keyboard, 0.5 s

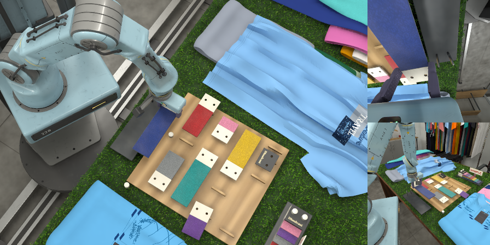R -36 1331 626, 1 100 0, -85 0 53, 57. Base. Camera 2179, 2 92 39, 100 -2 0

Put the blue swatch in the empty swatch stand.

> a35 f2 w22 e1 x10
